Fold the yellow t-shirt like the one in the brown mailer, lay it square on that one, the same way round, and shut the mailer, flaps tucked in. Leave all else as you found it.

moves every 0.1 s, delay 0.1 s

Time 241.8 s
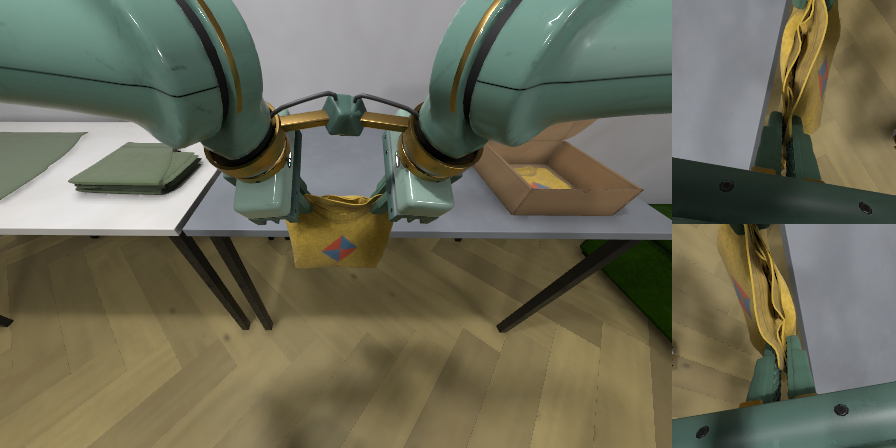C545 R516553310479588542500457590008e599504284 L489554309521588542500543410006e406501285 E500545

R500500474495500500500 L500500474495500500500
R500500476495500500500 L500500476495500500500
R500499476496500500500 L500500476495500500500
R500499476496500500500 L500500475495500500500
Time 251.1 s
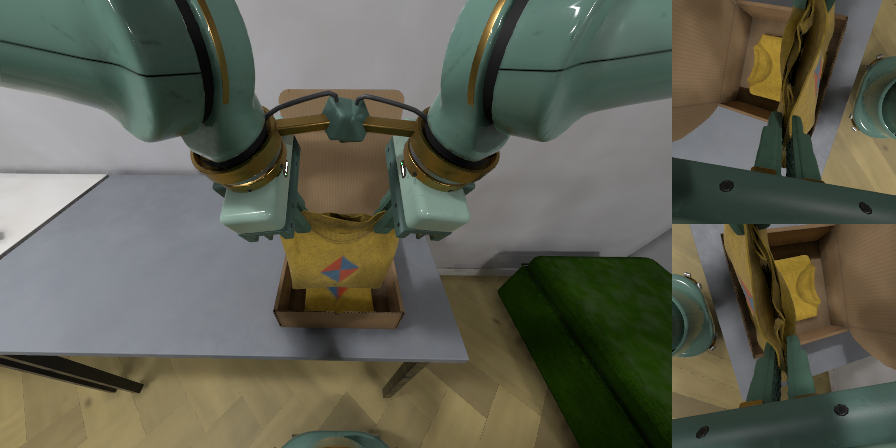C545 R516554305479592533500466594008e599500285 L489555305521592534500535406006e406497285 E500545

hold
hold
hold
hold
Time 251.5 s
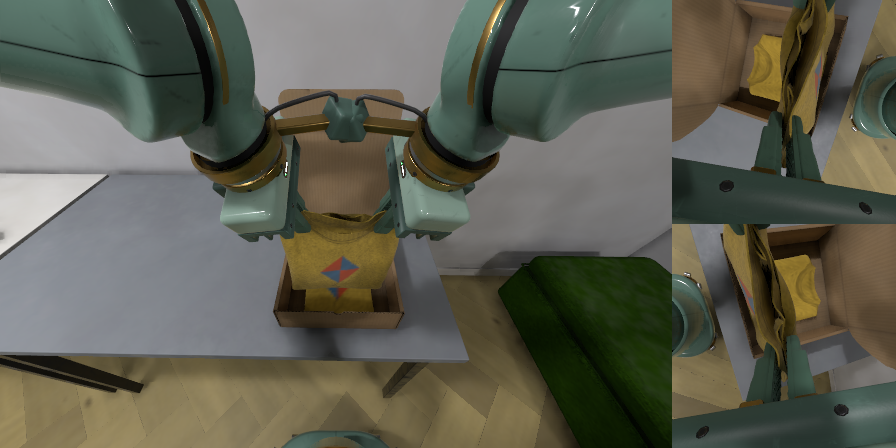C545 R516554305479592533500466594008e599500285 L489555305521592534500534406006e406497285 E500545

hold
hold
hold
hold
R501503503497500500500 L501503503497500500500
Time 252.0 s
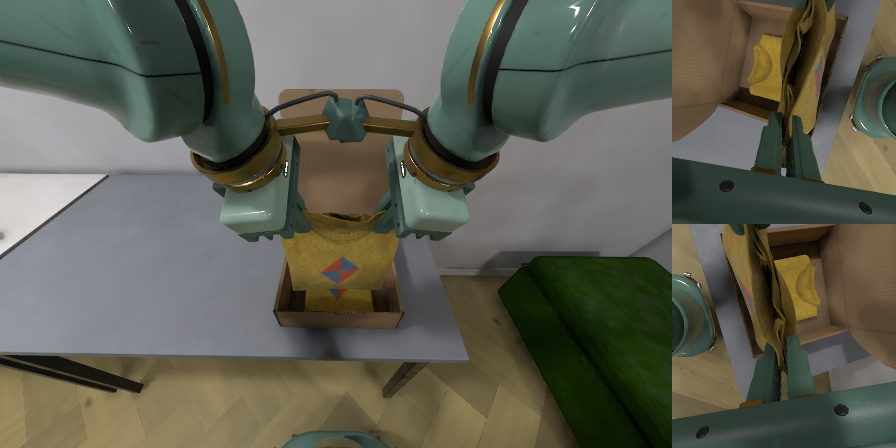C545 R516554305479592533500466594008e599500285 L489555305521592534500534406006e406497285 E500545

R501507507494500500500 L501507507494500500500
R501510509493500500500 L501510510492500500500
R501510509493500500500 L501509510492501500500
R501509508493500500500 L501508508493501500500
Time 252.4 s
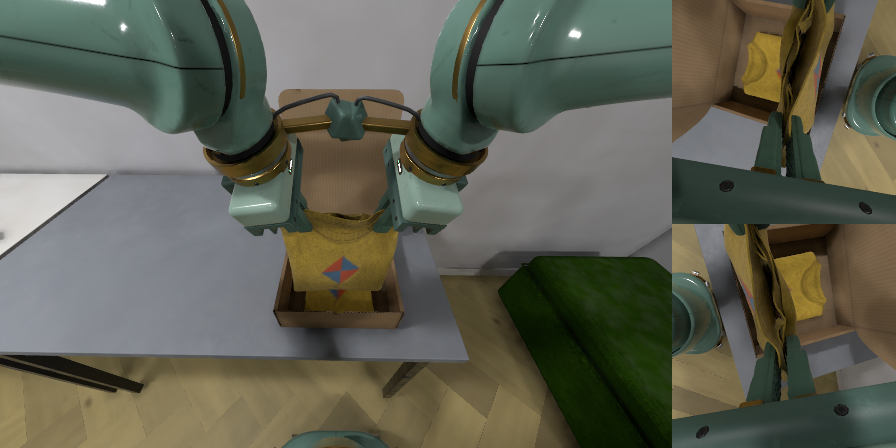C545 R516557309479595525500475597008e599504287 L490558309521595524500525403006e406501288 E500545

R501508508493500500500 L501508508493500500500
R501509508493501500500 L501509509493500500500
R501510509493501500500 L501509509493500500500
R501512506493500500500 L501512506493500500500
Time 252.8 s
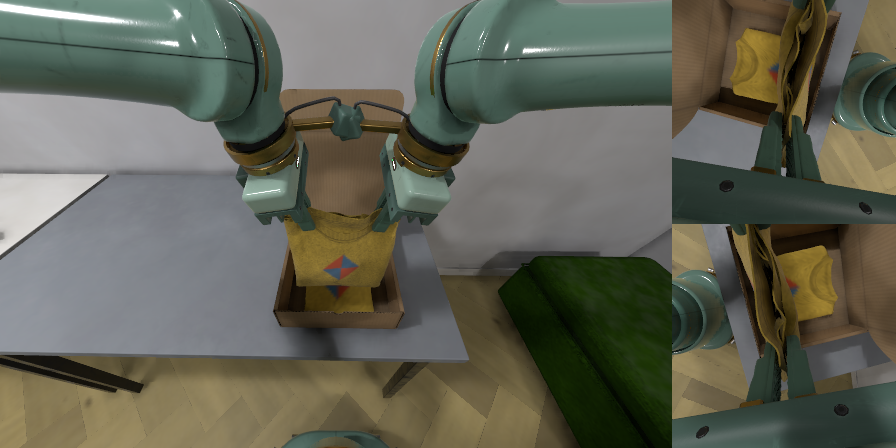C545 R517561313479597515501485599008e599508290 L490562312521597515499515401006e407505291 E500545

R500514504494500500500 L500514504493500500500
R500515503494500500500 L500515503493500500500
R500516503493500500500 L500516503493500500500
R500516503493500500500 L500516503494500499500
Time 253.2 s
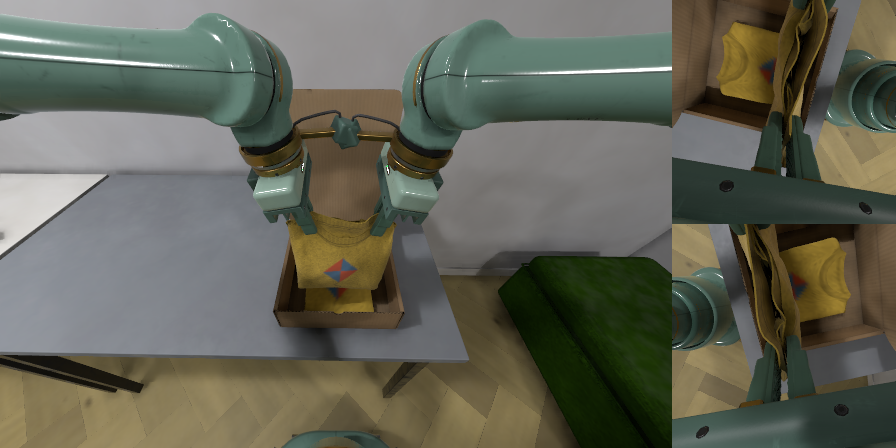C545 R517568315479598505501495600008e598513292 L490569314520598505499505400006e409510294 E500545

R500516502494500500500 L500515503494500499500
R500515502494500500500 L500515503493500500500
R500515502494500500500 L500516503493500500500
R501516502495500500500 L500516502495500500500
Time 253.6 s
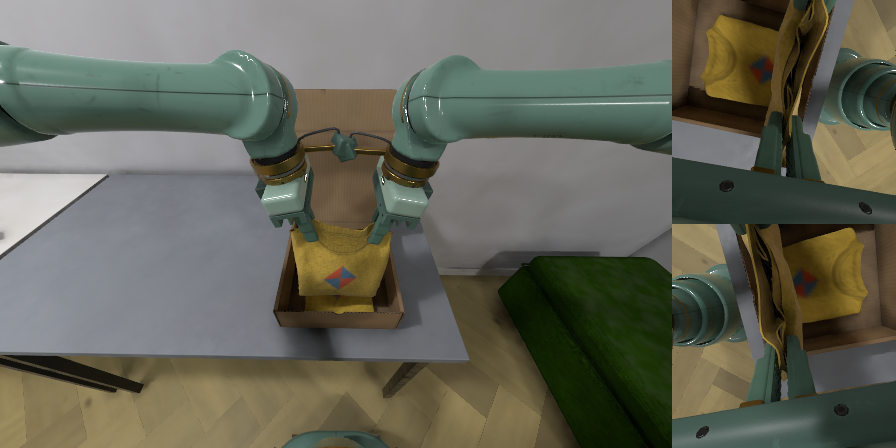C545 R517574316479598496501504600008e596518295 L490576316521598496499496400006e410516297 E500545

R500516500497500500500 L500515500497500500500
R500515499498500500500 L500514499498500500500
R500515499498500500500 L500515499498500500500
R500515499498500500500 L500515500497500500500
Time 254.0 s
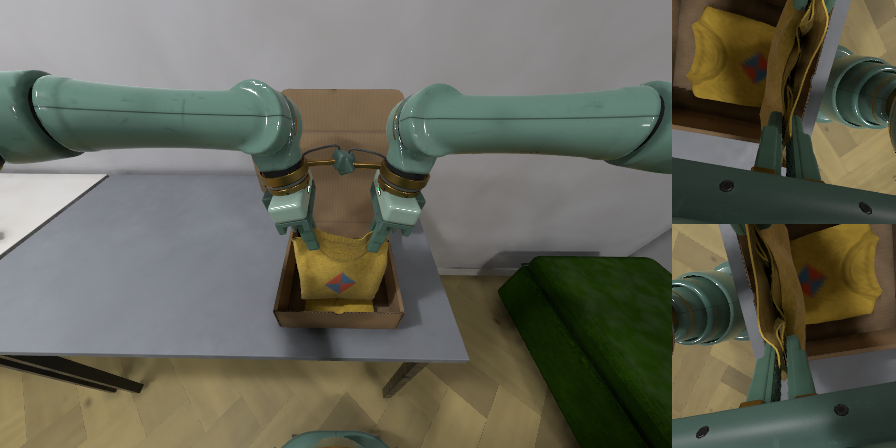C545 R517580316479597492501508600008e596522296 L490581316521598492499492400006e410520298 E500545

R500514499498500500500 L500515500
R500508500 L500509499
L500503498499500500500
R500500499
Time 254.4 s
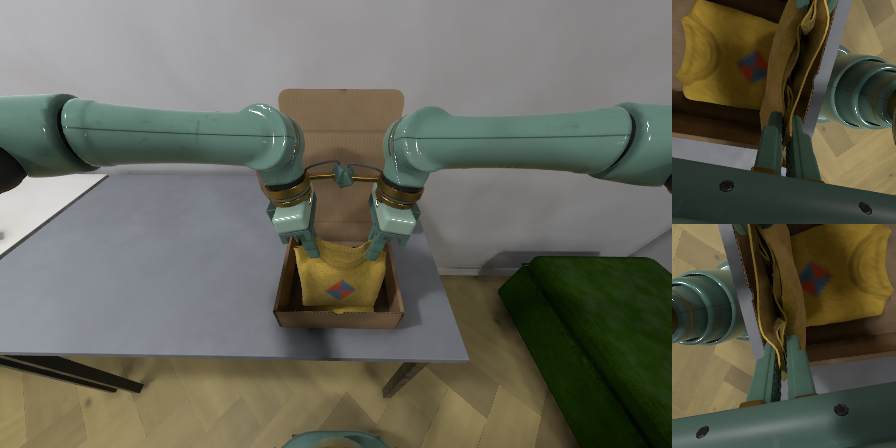C545 R517585316479597490501510599008e595525297 L490586316521597490499490401006e410523299 E500545

hold
hold
hold
hold
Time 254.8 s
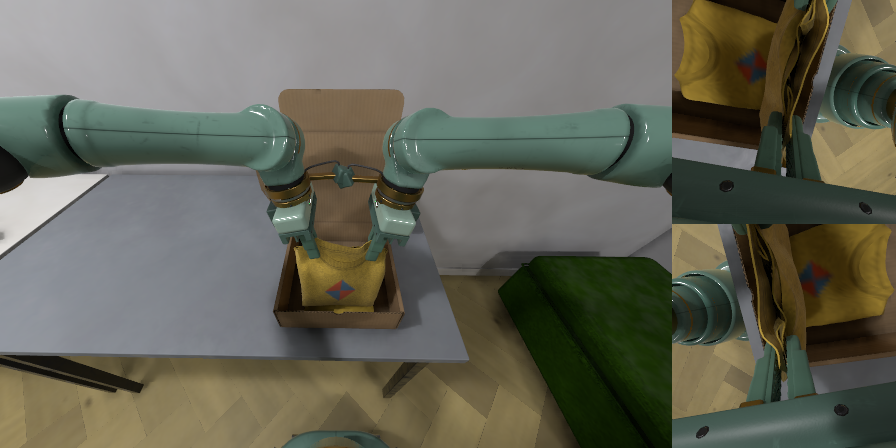C545 R517585316479597490501510599008e595525297 L490586316521597490499490401006e410523299 E500545

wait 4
R500503498498500500500 L500503498499500500500
R500508496 L500508496498500500500
R500511495498500500500 L500511496497500500500
R500510495498500500500 L500511496497500500500
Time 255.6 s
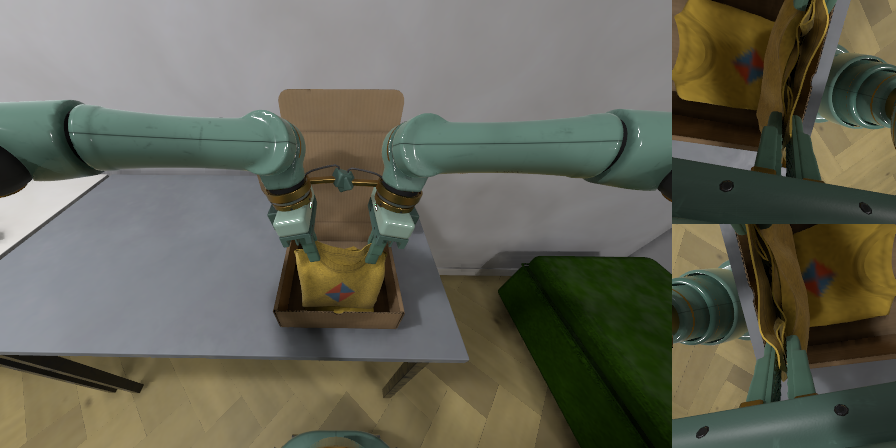C545 R517588315479597488501512599008e595527297 L490589315521597487499487401006e411525300 E500545

R500510498498500500500 L500510498
R500511502 L500510502
R500509506 L499509506
R500507509 L499507509
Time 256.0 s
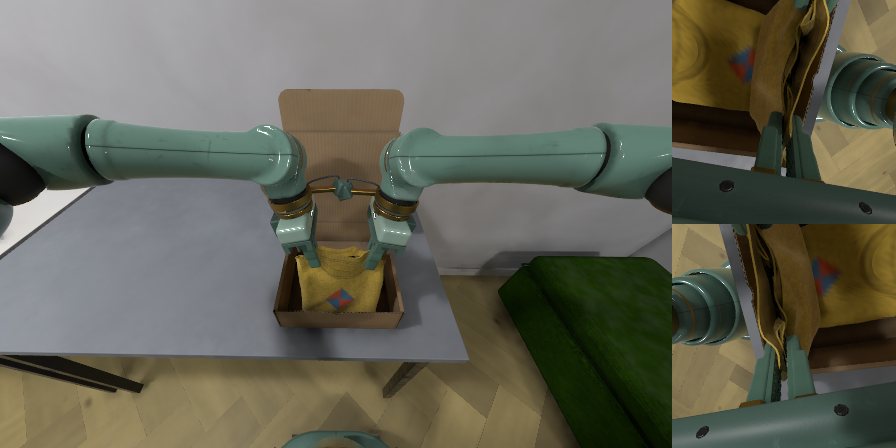C545 R517593316479597486501514599008e595530298 L490594316521597486499486401006e411528300 E500545

R500506510 L500505511
R500506510 L500505511
R500506511 L500506511
R500507511 L500508511
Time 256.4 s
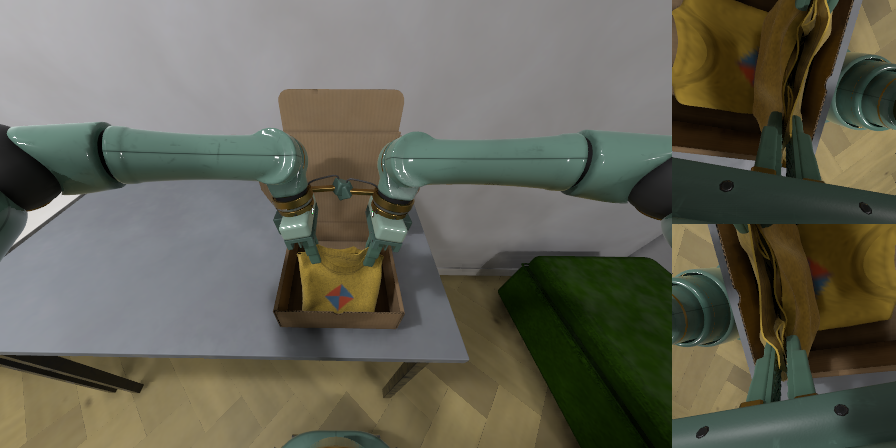C545 R517596321479597486501514599008e593532299 L490597321521597486499486401006e412530301 E500545

R500508511 L500508511
R500508511 L500508511
R500508511 L500508512
R500508511 L500508511
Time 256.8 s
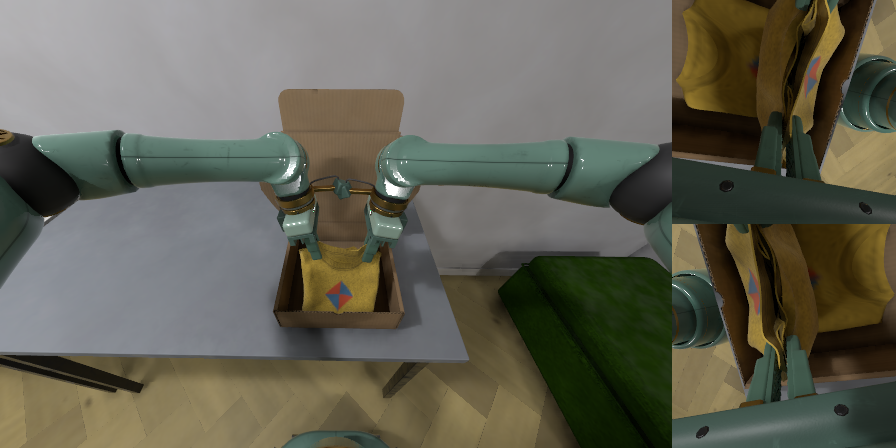C545 R517599326479597486501514599008e591535300 L490600326521597486499486401006e414533302 E500545

R500509511 L500509511
R500511511 L500510511
R500512511 L500511510
R500511510 L500511510
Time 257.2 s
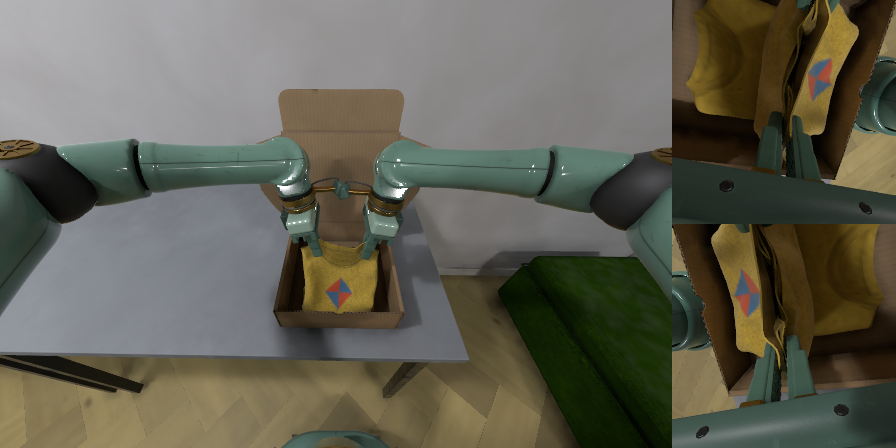C545 R517604330479597486501514599008e589538301 L490604330521597486499486401006e417537303 E500545

R500511510 L500511511
R500511510 L500512510
R500512510501500500500 L500512510501500500500
R500512510502500500500 L500512510502500500500
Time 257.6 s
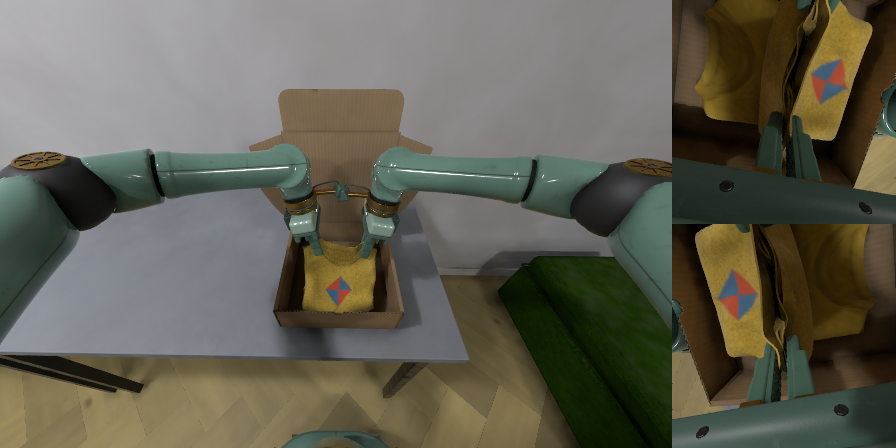C545 R517609335479597486501514599008e586542302 L490610335521597486499486401006e419541304 E500545

R500512509503500500500 L500512510503500500500e505504501
R500512508503500500500 L500511509
R500507505 L500507505
L500503501501499500500
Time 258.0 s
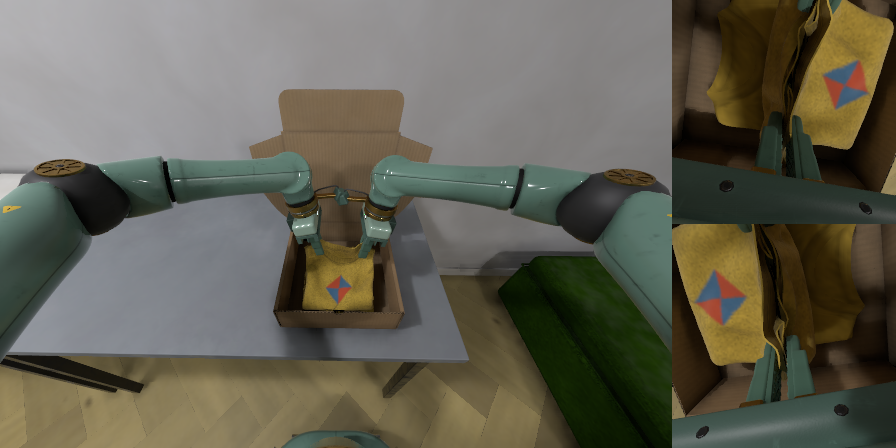C545 R517614339479597489501511599008e585545302 L490614338521597489499489401006e421543304 E500545

hold
hold
hold
R500503503502500500500 L500503503501500500500
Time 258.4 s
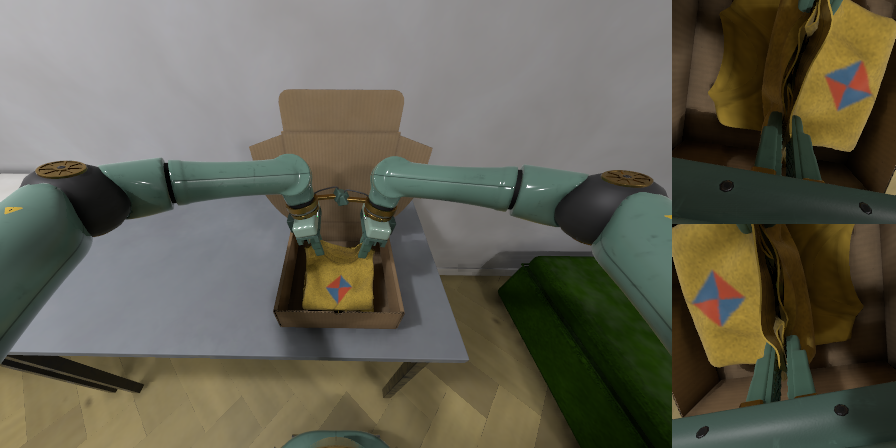C545 R517613339479597490501510599008e585545302 L490614338521597490500490401006e421543304 E500545

R500506507503500500500 L499506506502500500500
R499507508503500500500 L499507508503500500500
R499507508503500500500 L499507508503500500500
R500507507503500500500 L500507508503500500500
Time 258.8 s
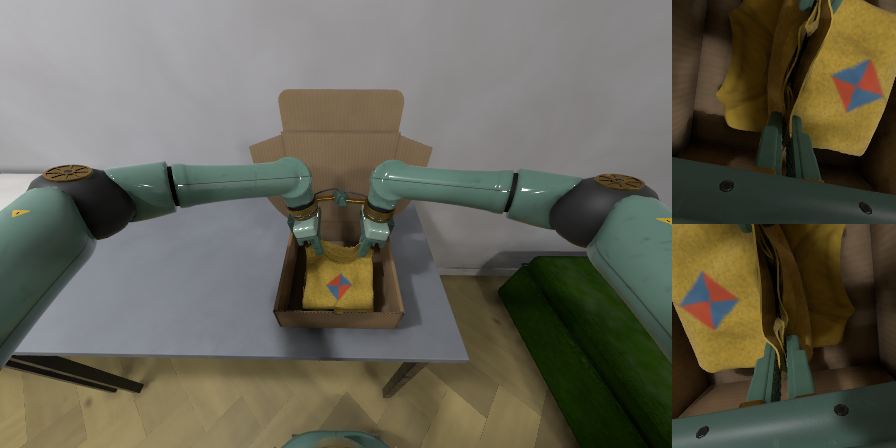C545 R517617342479598494501506600008e584547302 L490618342521598494500494400006e422545304 E500545

R500508507504500500500 L500507507503500500500
R500509508505500500500 L500508508504500500500
R499509509506500500500e499502500 L500509508506500500500
R499509509506500500500 L500510508506500500500
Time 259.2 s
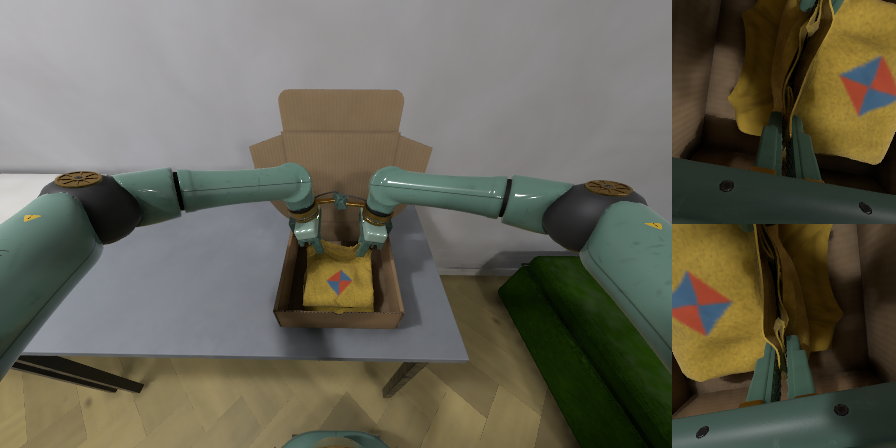C545 R517621346479598501501499600008e583549302 L490621345521598501499501400006e422547304 E500545

R500509508506500500500 L499510508506500500500
R500509506505500500500 L500509507505500500500
R500509505505500500500 L500508505505500500500
R500508504504500500500 L500507504504500500500
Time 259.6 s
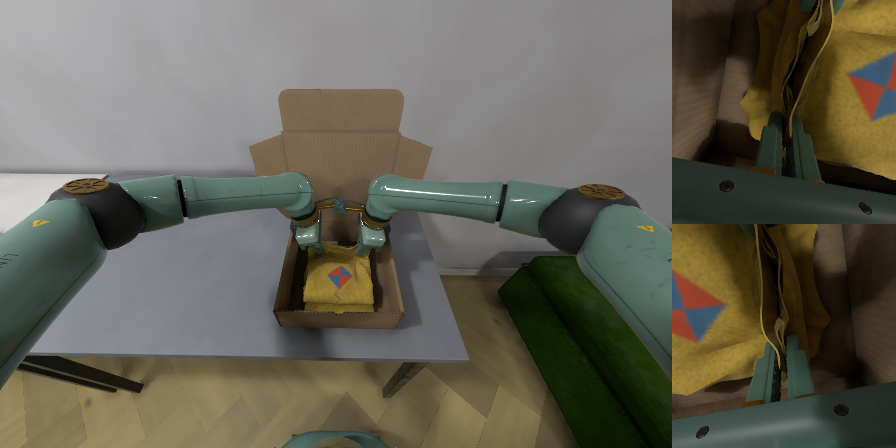C545 R517624348479598507501493600008e583551302 L490625348521598507499507400006e422549304 E500545

R500506504504500500500 L500507504503500500500
R500504503 L500504503502500500500
hold
L500500500501500500500
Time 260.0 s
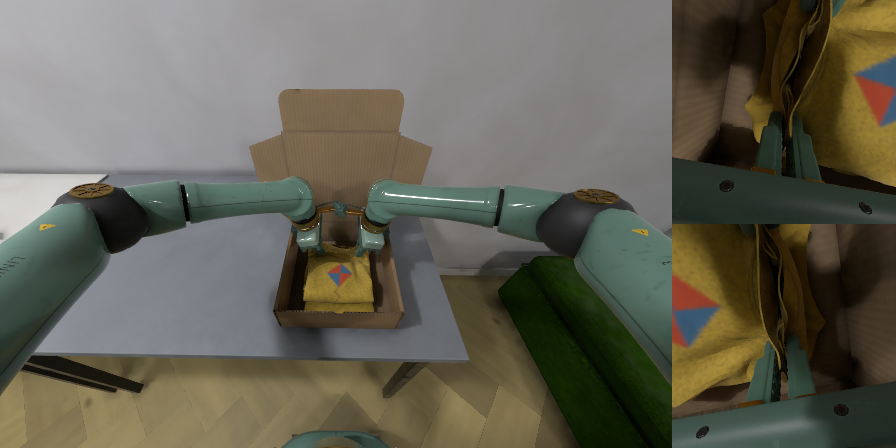C545 R517626350479597510501490599008e583552302 L490627349521597510499510401006e423551304 E500545

hold
hold
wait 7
R500500498 L500499498
R500500496 L500499497
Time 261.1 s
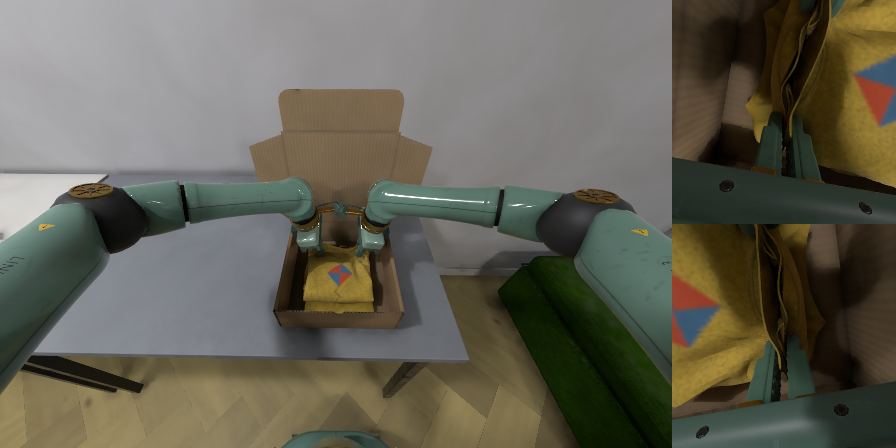C545 R517626349479597510501490599008e583552302 L490627349521597510499510401006e422550304 E500545

R500500496 L499499496
R500500497500500500504 L500500497500500500506
R500500499502500500500 L500499499502500500500
R500499501504500500512 L500499502504500500512
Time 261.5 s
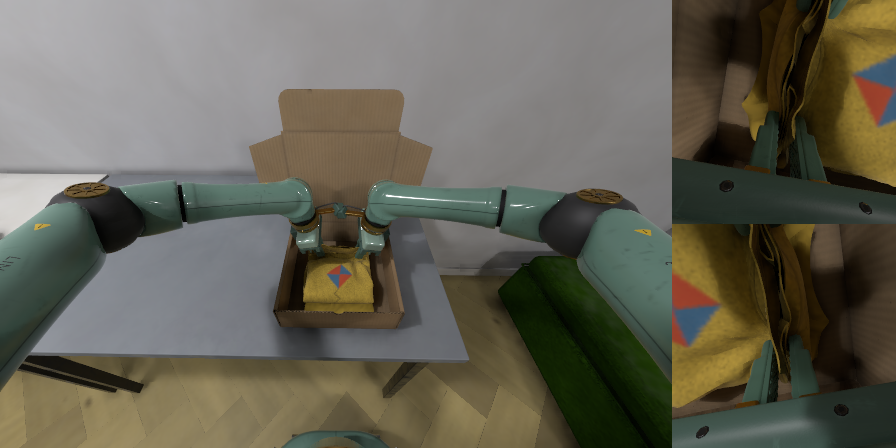C545 R517626348479597511500488599012e584552302 L490627348521597511499511401012e422550303 E500545

R500498503504500500500 L500498503505500500500
R500498504505500500509 L500498504505500500509
R500497504505500500500 L500497505505500500500
R500496505506500500509 L500496505506500500509
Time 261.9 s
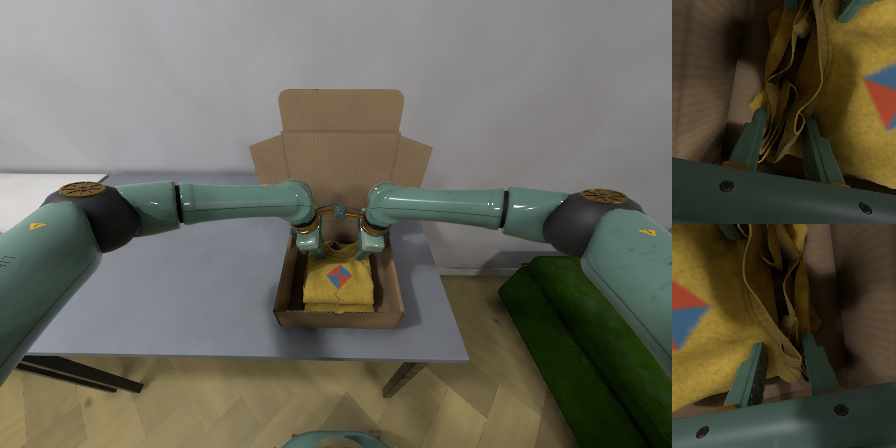C545 R517625350479596518500482598033e585551301 L490626350521596518499518402033e421550303 E500545

R500496505506500500500 L500496504506500500500
R500496505506500500500 L500496504506500500500
R500493504505500500500 L500493504505500500500
R501491504505500500500 L500491504505500500500
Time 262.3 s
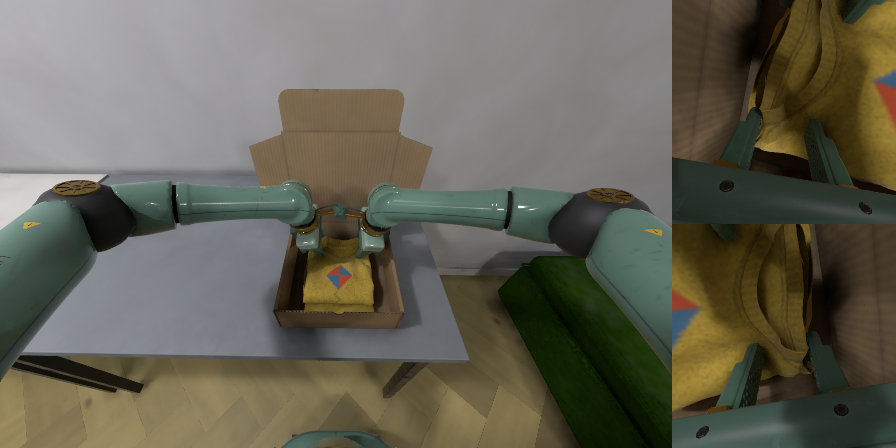C545 R517623352479594526500473596042e586551301 L490624352521594526499527404042e419549303 E500545

R500490503504500500500 L500490503504500500500
R500490503504500500500 L500490502504500500500
R500490503504500500500 L500490503504500500500
R500490503504500500500 L500490503504500500500
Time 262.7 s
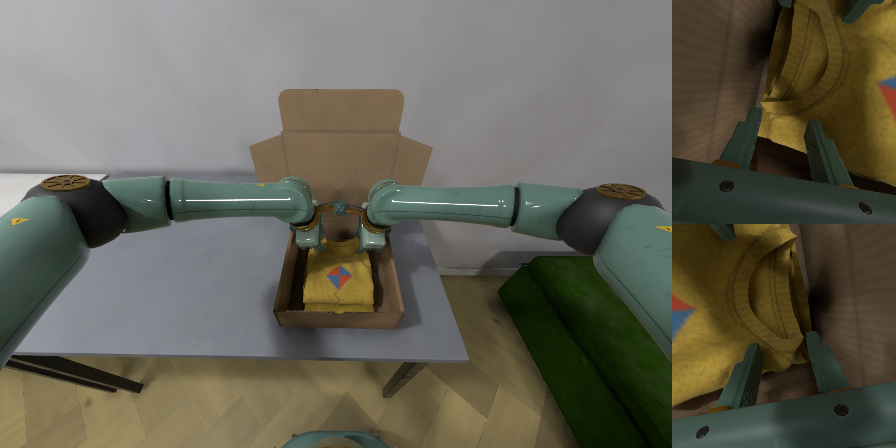C545 R517619354479592532501467595042e587549301 L490620354521592532499533406042e418547303 E500545

R500488502 L500487502e498490500
R500485501501500500500 L500485501e498488500
R500483500 L500484499
R500484499 L500484499
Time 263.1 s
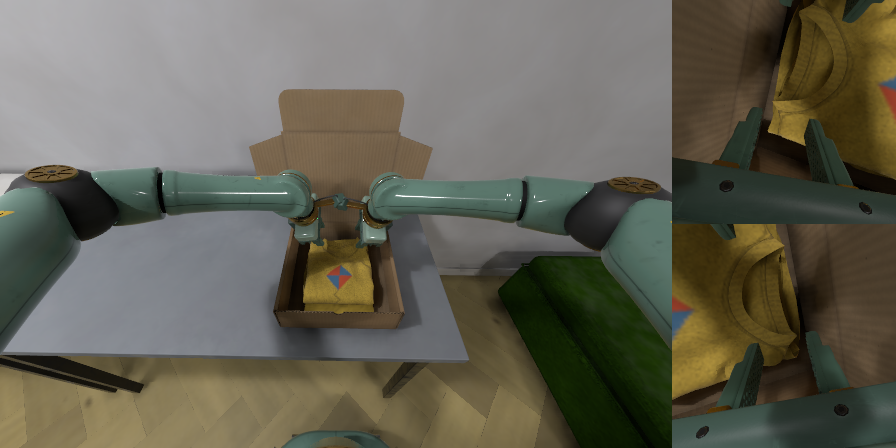C545 R517614354479592533500466594042e588546301 L490615354521592533499534406042e417543303 E500545

R500484500 L500483499
R500485500 L500484500
R500490499 L500490500
R500496499
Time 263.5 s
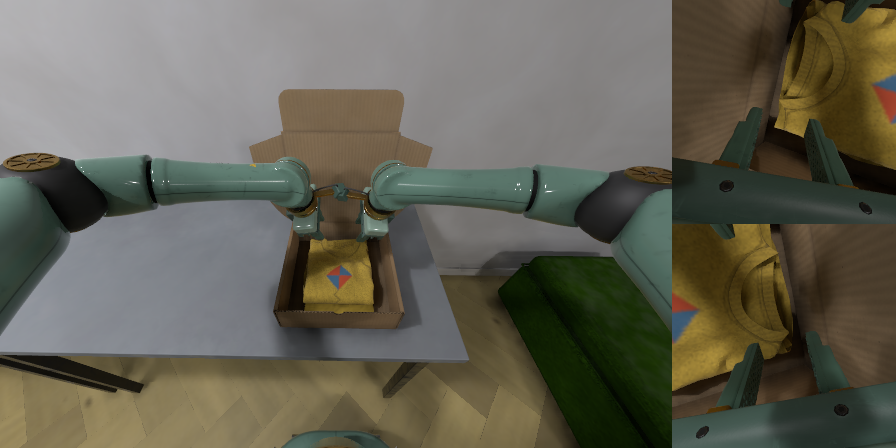C545 R517608354479592533500466594042e589543301 L490609354521592533499534406042e416539303 E500545

hold
hold
hold
R499502490494500500523e498496501 L499503490495500500523
R499506482489500500540 L499507482489500500540
